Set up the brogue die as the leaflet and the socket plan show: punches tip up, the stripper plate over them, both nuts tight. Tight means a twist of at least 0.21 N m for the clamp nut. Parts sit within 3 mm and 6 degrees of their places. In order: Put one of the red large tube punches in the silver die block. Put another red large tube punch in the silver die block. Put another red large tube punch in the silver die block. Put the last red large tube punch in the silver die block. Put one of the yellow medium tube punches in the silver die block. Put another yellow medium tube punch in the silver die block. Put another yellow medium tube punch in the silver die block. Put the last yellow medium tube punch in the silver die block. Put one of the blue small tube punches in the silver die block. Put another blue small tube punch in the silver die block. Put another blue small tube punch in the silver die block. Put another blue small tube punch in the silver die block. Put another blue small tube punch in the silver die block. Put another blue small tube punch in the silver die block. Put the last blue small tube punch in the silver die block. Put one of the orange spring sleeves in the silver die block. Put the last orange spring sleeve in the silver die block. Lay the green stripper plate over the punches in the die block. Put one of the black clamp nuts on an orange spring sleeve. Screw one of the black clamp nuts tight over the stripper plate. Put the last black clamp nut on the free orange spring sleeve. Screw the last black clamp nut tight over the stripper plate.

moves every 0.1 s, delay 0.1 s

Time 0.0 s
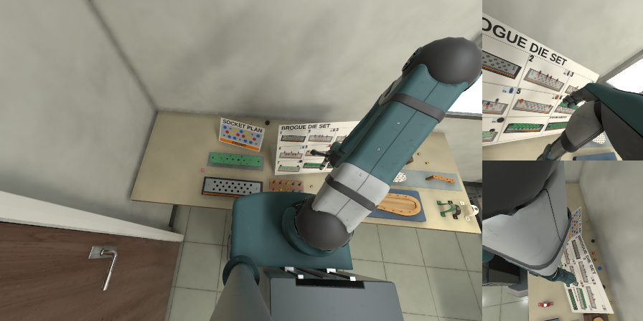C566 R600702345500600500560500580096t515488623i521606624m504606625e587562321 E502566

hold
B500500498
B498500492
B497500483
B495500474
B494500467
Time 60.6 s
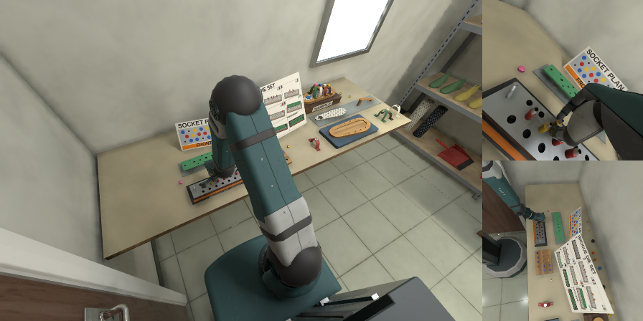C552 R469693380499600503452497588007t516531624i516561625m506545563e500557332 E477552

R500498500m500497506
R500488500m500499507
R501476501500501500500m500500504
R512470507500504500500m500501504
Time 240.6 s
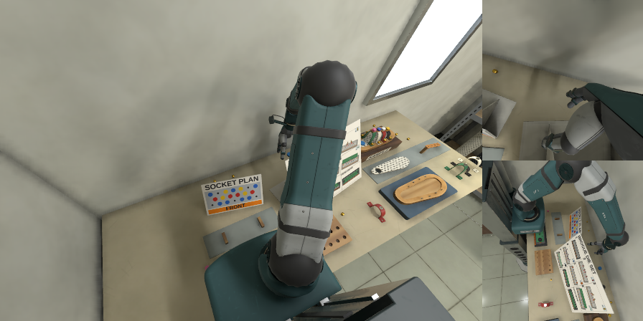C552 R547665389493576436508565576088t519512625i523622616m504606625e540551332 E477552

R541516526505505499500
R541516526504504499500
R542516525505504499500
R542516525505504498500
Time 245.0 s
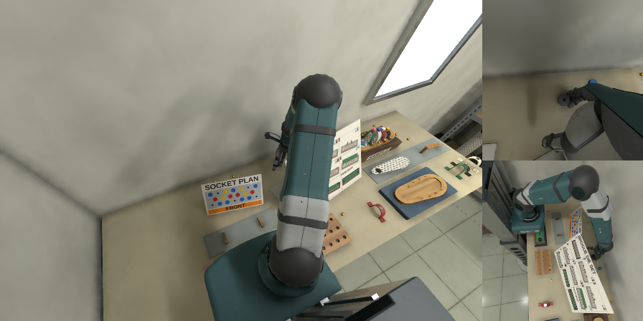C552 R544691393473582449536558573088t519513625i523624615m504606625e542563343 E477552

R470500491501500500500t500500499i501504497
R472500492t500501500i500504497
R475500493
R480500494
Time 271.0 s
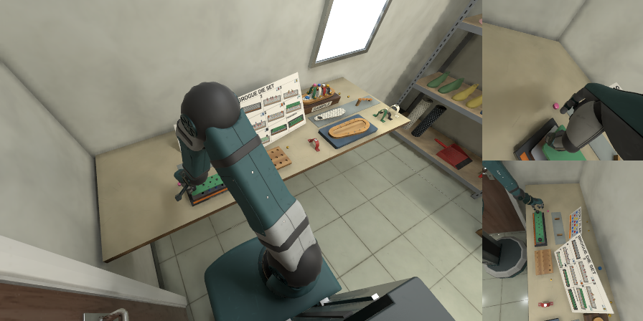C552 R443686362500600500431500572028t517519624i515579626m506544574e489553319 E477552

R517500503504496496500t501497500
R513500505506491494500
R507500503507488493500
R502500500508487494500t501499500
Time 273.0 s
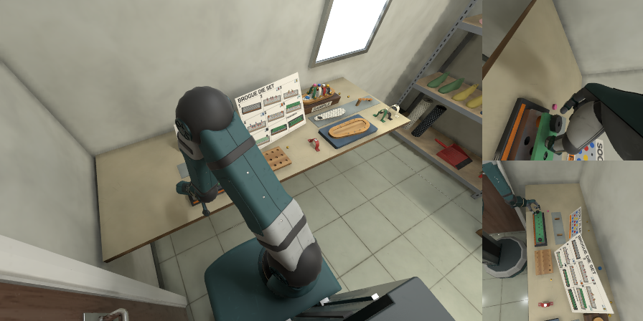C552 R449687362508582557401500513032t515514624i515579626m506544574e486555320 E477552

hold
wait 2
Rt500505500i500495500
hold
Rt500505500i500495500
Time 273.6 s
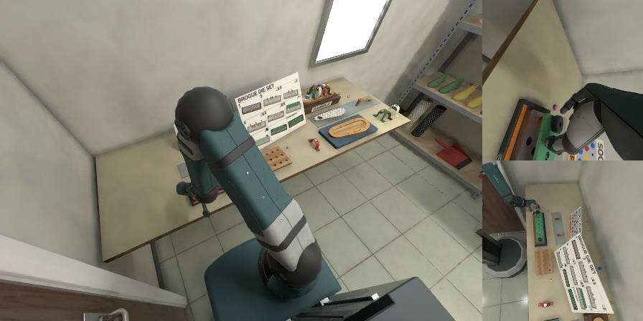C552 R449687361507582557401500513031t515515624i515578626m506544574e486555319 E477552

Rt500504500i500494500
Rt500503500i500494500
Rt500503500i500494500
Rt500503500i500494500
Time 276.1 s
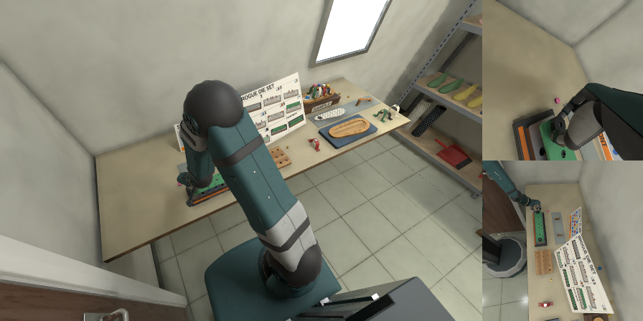C552 R449687362510598515417500555012t511527624i515563625m507544563e491552319 E477552

R504499502492515506500t508519494i503480493
R504500502492515507500
R504500502493516507500
R505500502493515507500t509519494
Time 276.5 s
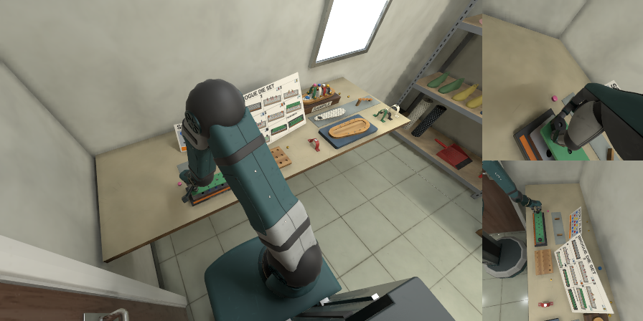C552 R449687362503600503429500571012t511527624i515563625m507545562e491552320 E477552

R505500502493515508500
R505500501494515508500t510518495
R505500501494515509500
R505500501494515509500
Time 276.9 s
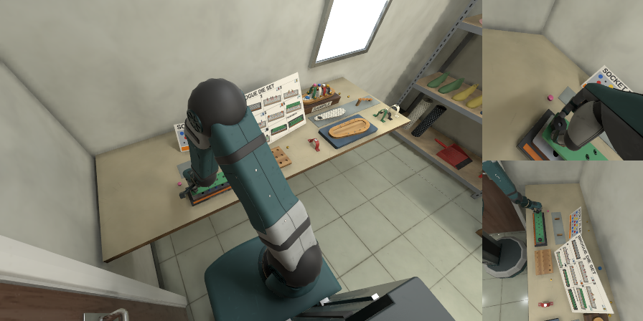C552 R449687362491599495445499584012t511527623i515564625m507545562e492552320 E477552

R506500501495515510500
R506501501495515510500t511518495
R506501500495515511500
R506501500496515511500
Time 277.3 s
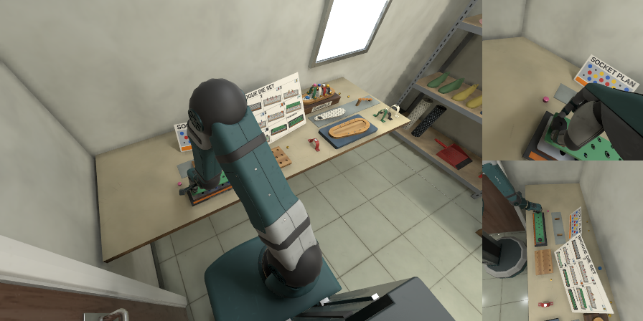C552 R449687362476597492463499593012t511527623i515564625m507545562e492553322 E477552

R506501500496515512500
R507502500496515513500t512519494i503480493
R507502500497514513500
R506502499498511511500
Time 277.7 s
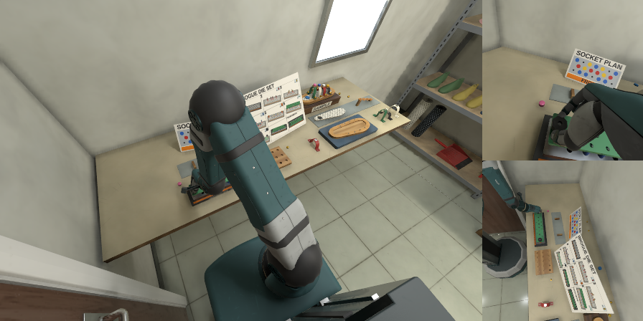C552 R449687362459591493482499598013t511527623i515564625m507545562e491555324 E477552

R506502499499509509500t513518495
R506501500499508509500
R506501500499507507500
Rt502515495
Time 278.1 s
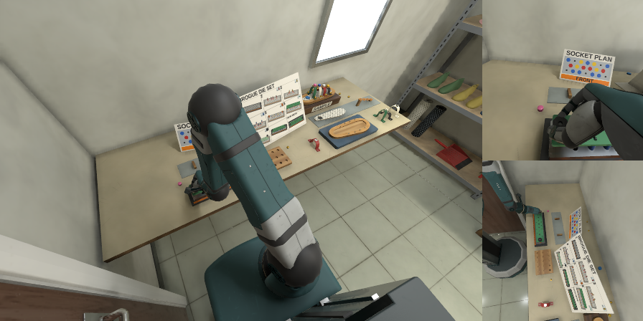C552 R450687363444583499496499600010t520529623i515564625m507545562e490558326 E477552

hold
hold
R501500500500500500500
hold
Rt501515495i503480493
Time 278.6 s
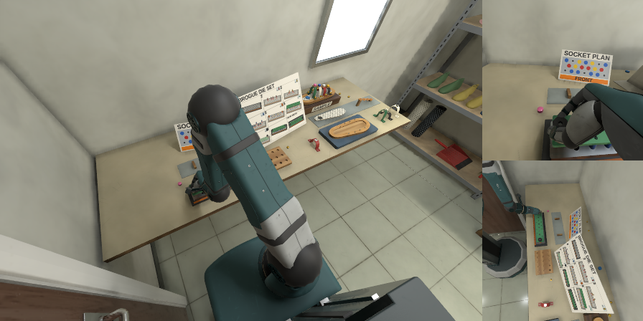C552 R449687363442582499497499600010t519529623i515563625m507545562e490559327 E477552

hold
R500500500500500500500
hold
hold
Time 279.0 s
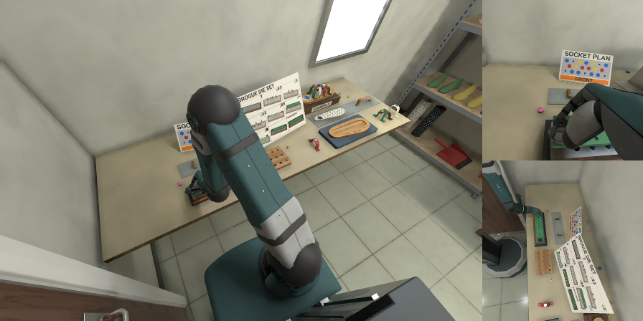C552 R449687363442582499496498600010t519529623i515562625m507545562e489559327 E477552

hold
Rt501511497i502486496
Rt500503499i500496499
R501500500t500499500i500501500
Rt500497500i500503500
Rt500495500i500506499m500500501
Rt498488501i500513500m500500502
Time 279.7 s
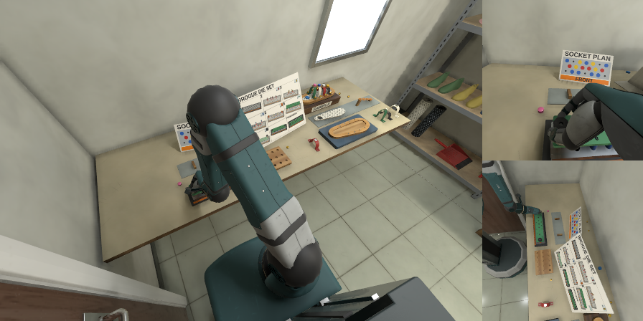C552 R449687363442582499496498600014t518527623i515565626m507545562e489559327 E477552

Rt498491501i500511500m500499506
Rt498495501i500506500
Rm499500506
Rm499500506
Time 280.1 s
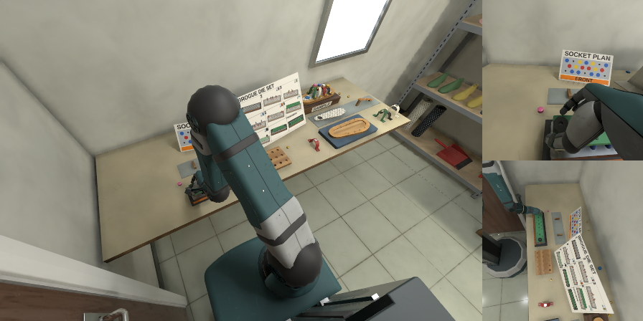C552 R449687363442582499497498600029t516517624i515577625m507544567e489559327 E477552

hold
Rt499500500m500499503
hold
hold
R501499500500491487500
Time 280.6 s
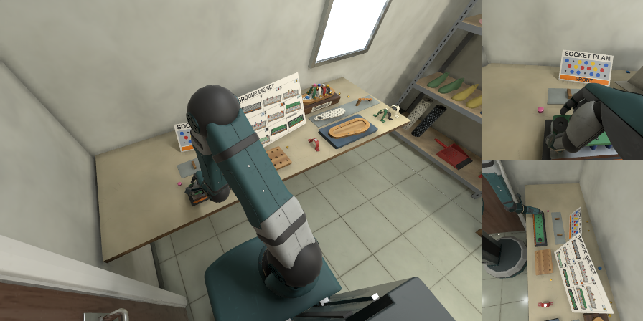C552 R449687363442582499497498600028t515517624i515577625m506543574e489559327 E477552

R501498501502480475500
R499497501505474472500
R497498500507472475500
R496498499509472479500
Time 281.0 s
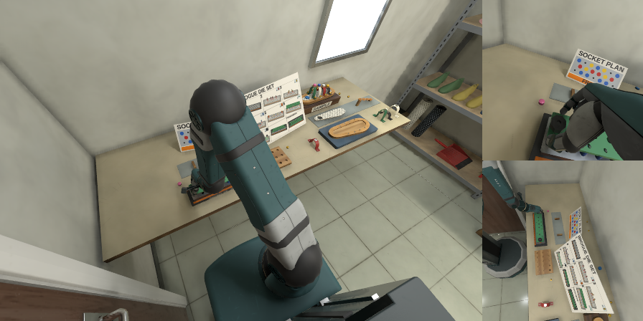C552 R450687363467594492474499597028t515517624i515577625m506543574e492554323 E477552

R496498499510472481500
R496499498511472483500
R496500498513471485500
R497500496514471486500
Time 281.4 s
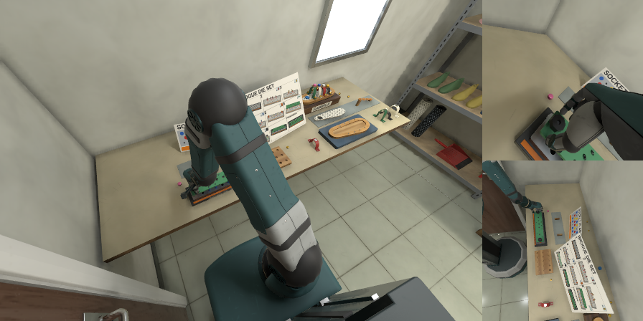C552 R450687363494600496442500581028t515517624i515577625m506543574e492552320 E477552

R498500495516471487500
R498500495518471489500
R499502495521471490500
R500502495525471492500
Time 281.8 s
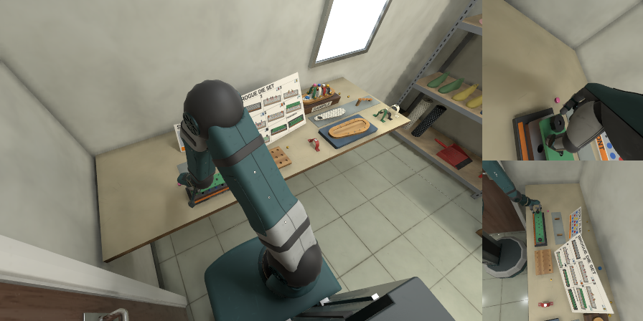C552 R449687362512597523412500547028t515517624i515577625m506543574e490552319 E477552

R501503494526473493500
R501502496518483496500
hold
R500500500501499500500
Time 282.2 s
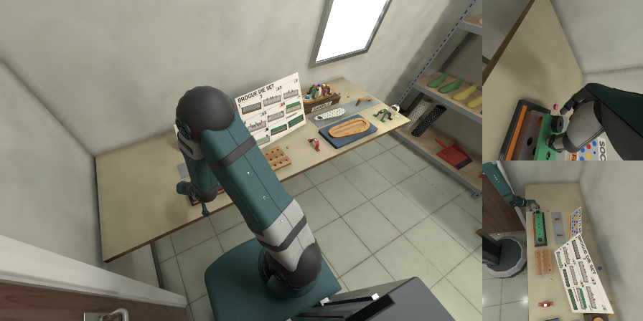C552 R449687361508584554401500515028t515517624i515577625m506543574e486555319 E477552

hold
R500500500t500505500i500496500
hold
Rt500505500i500496500
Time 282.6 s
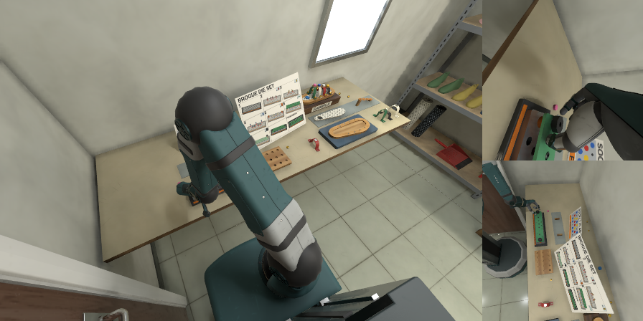C552 R449687361507582557401500513025t515519625i515575625m506543574e486555320 E477552

Rt500505500i500496500
Rt500504500i500496500
Rt500504500i500496500
Rt500505500i500496500
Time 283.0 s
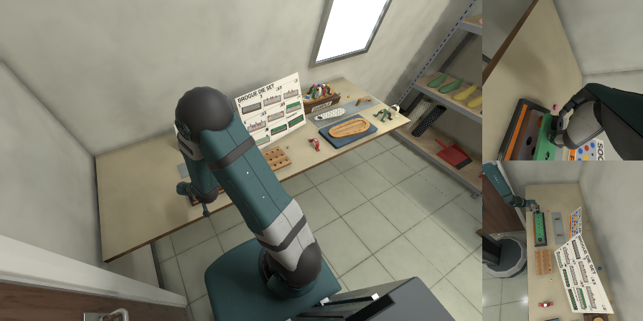C552 R449687361507582557401500513017t515525625i515570625m506543574e486555320 E477552

Rt500505500i500496500
Rt500500499i500496500
Rt500501499i499500500
Rt501509498i501493498m500500499
Rt501518496i502486496m500500497
Rt502523494i503481494
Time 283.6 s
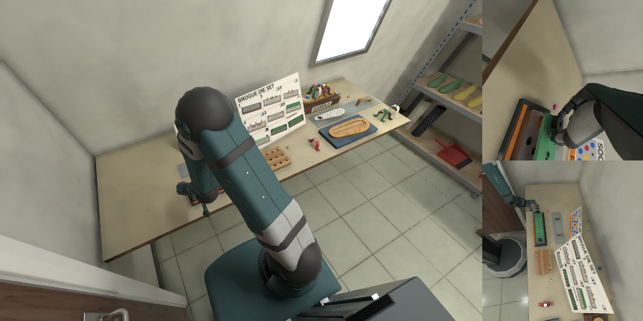C552 R449687361507582557401500513012t515528624i515566625m506543573e486555320 E477552

R500500501497503501500m500500497
R499499501494505501500i503481494m500500497
R499499502492507501500t501520493m500500497
R499499502491508501500m500500497
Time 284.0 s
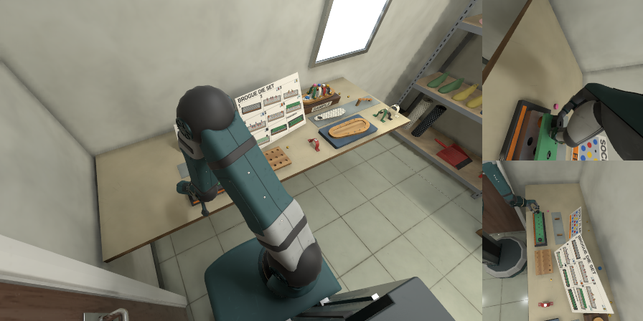C552 R449687362509585552402500517011t515529624i516566625m506543569e487554319 E477552

R499499502489510502500
R499499503488513503500m500500497
R499499503488514504500
R500499503488515505500t505522493m500500497
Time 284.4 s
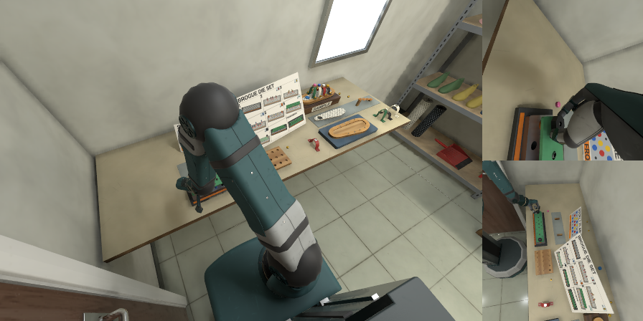C552 R449687362512592536405500532011t513528624i517565625m506543566e489553319 E477552

R501499503489515505500
R501499503490515505500
R501499503490514505500t508522493m500502499
R502499504491515505500
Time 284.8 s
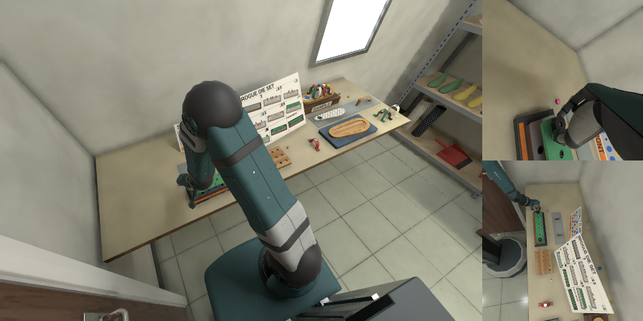C552 R449687362511598519414500551011t510528624i517564625m506543564e490552319 E477552

R502499504492515506500t512522493
R502499503492515506500
R503499503492515506500
R503499504493515507500t515522493i500484495
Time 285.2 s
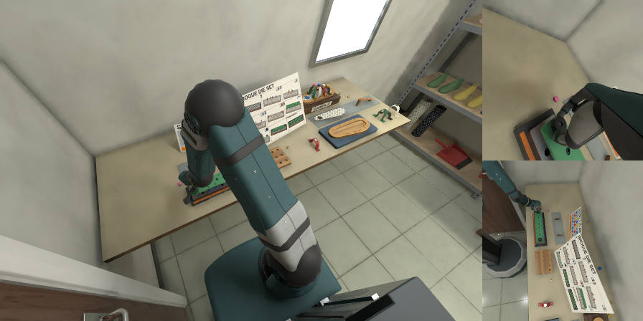C552 R449687362505600505426500567011t508528624i518564625m506545563e491552319 E477552

R504500504494515507500
R504500503494515507500t517523493
R504500503494515508500
R505500503494515508500t519523493
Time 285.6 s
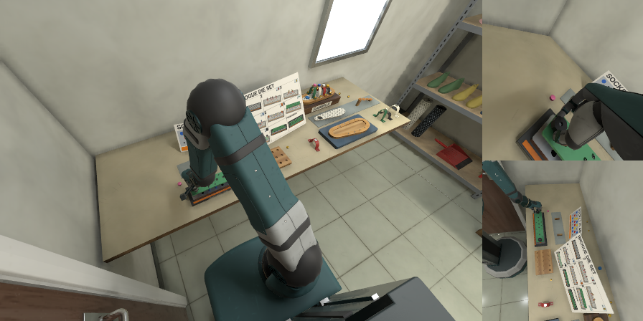C552 R449687362494600496441500581012t507528624i517565625m506545563e491552320 E477552

R506500504494515509500
R507500504495515509500t506520493
R508501503495515510500t496510496
R509500503495515510500t493509497
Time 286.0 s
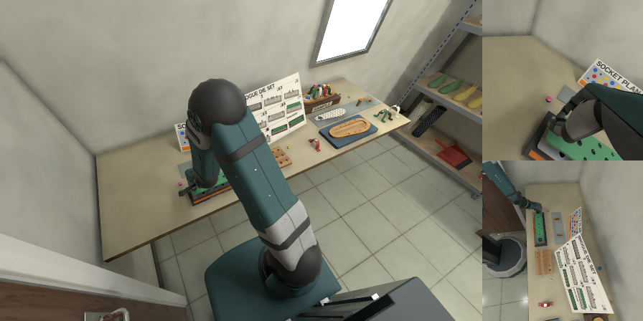C552 R449687362482598492456499590001t526538622i516562625m506545563e493552321 E477552

R510501503495515511500t492512495i502485494
R511501502496515511500
R512501501497515512500
R512501501497514513500
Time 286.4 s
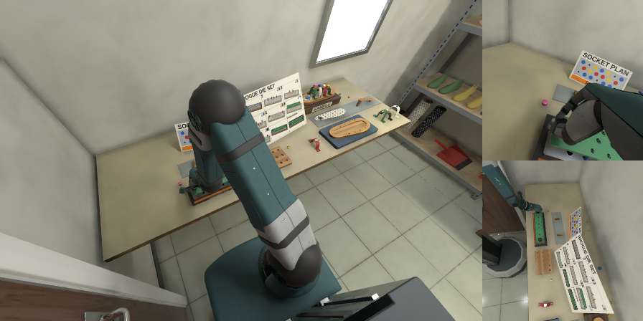C552 R449687363463593492478499597004t523534623i518561624m506545563e492554323 E477552

R512501501498512512500
R512501501498510509500
R512501501498508508500
R511501500499507508500
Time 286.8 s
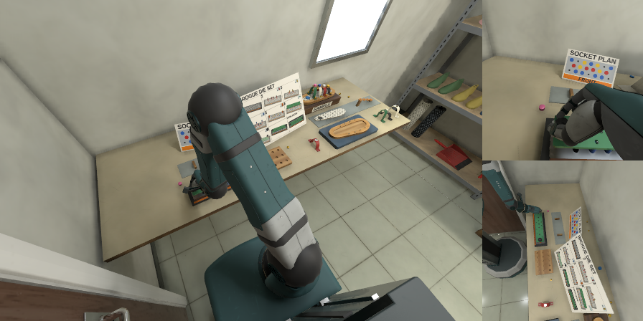C552 R449687363448585497492499600007t523532623i517562624m506545563e491557326 E477552

R508501499499505505500
hold
hold
R502499500500500500500
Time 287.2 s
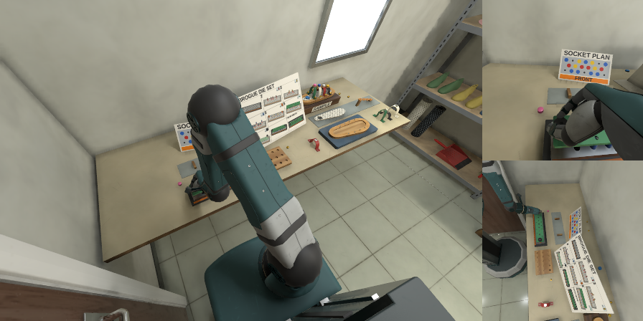C552 R449687363442582499498500600008t523531624i517562624m506545563e490558327 E477552

hold
hold
hold
R501500500500500500500
hold
